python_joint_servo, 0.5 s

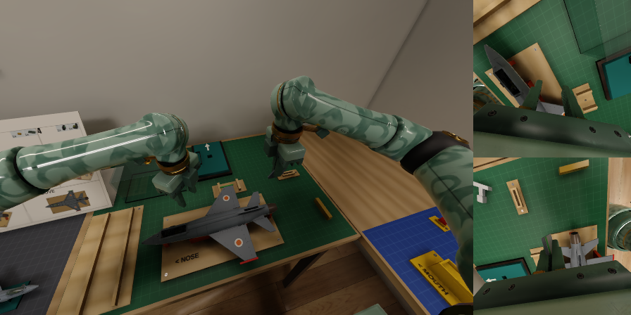R joints 84 48 -64 116 135 -135 24, 461 -221 937, 0 0 -100, -100 0 0, 3. L joints 96 19 -87 98 121 -111 -15, 480 36 893, 0 -1 -100, 77 -64 1, 39. Torso joints 247. Base. Camera 185 -23 1287, 70 -20 -68, -28 -96 0
right.servo_j([1.467, 0.843, -1.121, 2.022, 2.354, -2.354, 0.423])
right.gripper.move(0.003)
left.servo_j([1.679, 0.330, -1.526, 1.716, 2.109, -1.936, -0.253])
left.gripper.move(0.039)
torso.move(0.247)
base.move(0.000, 0.000, 0.000)

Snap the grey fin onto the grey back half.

right.servo_j([1.507, 0.657, -1.260, 2.197, 2.313, -2.280, 0.750])
right.gripper.move(0.000)
left.servo_j([1.676, 0.329, -1.527, 1.714, 2.107, -1.934, -0.254])
